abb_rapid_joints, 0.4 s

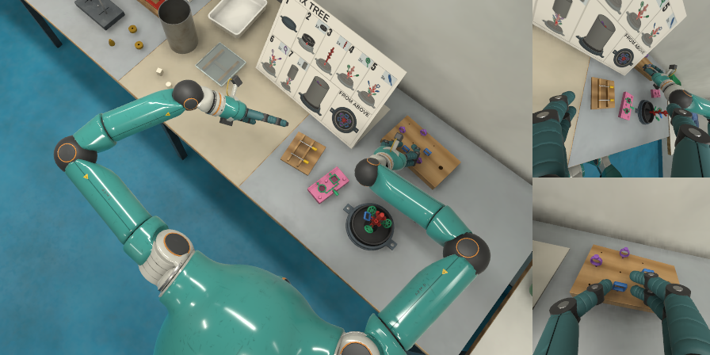R joints 118 52 -97 99 -140 81 -1, 685 -164 68, 76 -31 -58, -18 -95 27, 24, tips 0 -21 146, 12 20 146, -12 20 147. L joints 71 99 -30 115 -57 48 -55, 519 210 199, 39 -68 -62, -14 -71 69, 126, tips 0 73 146, 12 -71 147, -12 -72 147. Torso joints 379. Base. Camera 67 -38 1236, 28 16 -95, 46 -89 -1
T_ROB_R: MoveAbsJ [118.2,51.9,-96.6,99.4,-139.6,81.0,-1.1], vmax, fine, tool0;
T_ROB_R: g_MoveTo 23.9;
T_ROB_R: Set_thumb [0.0,-21.1,145.8];
T_ROB_R: Set_index [11.5,19.7,146.5];
T_ROB_R: Set_middle [-11.5,20.1,146.8];
T_ROB_L: MoveAbsJ [71.3,98.8,-30.4,115.4,-56.6,48.4,-54.5], vmax, fine, tool0;
T_ROB_L: g_MoveTo 126.1;
T_ROB_L: Set_thumb [0.0,73.3,145.8];
T_ROB_L: Set_index [11.5,-71.5,147.1];
T_ROB_L: Set_middle [-11.5,-72.2,147.1];
Set_torso [379.1];
Set_base [0.0,0.0,0.0];

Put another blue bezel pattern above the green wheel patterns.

T_ROB_R: MoveAbsJ [116.3,50.9,-97.2,96.7,-141.4,78.8,-0.9], vmax, fine, tool0;
T_ROB_R: g_MoveTo 24.1;
T_ROB_R: Set_thumb [0.0,-20.7,145.7];
T_ROB_R: Set_index [11.5,19.3,146.5];
T_ROB_R: Set_middle [-11.5,20.2,146.8];
T_ROB_L: MoveAbsJ [71.2,98.8,-30.5,115.4,-56.6,48.3,-54.6], vmax, fine, tool0;
T_ROB_L: Set_thumb [0.0,73.4,145.8];
T_ROB_L: Set_index [11.5,-71.0,147.3];
T_ROB_L: Set_middle [-11.5,-72.4,147.2];
Set_torso [380.1];
